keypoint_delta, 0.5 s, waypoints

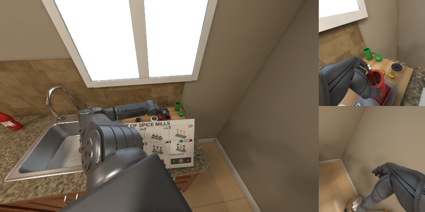R 426 146 -55, 0 100 0, 85 0 53, 81, tips 13 -10 103, 18 89 104, 3 90 105, -11 90 102, -24 88 86. L 59 580 521, 39 91 -14, -35 0 -94, 28, tips 12 -11 104, 13 -66 105, 6 -37 53, -8 -36 47, -18 -35 42. Base. Head 58 42. Camera 1618, 0 67 75, 100 0 0

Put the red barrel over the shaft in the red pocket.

R501500501 L501500500497501494501501505t500504500i500496500m500500500r500501500l500500500 B500500500
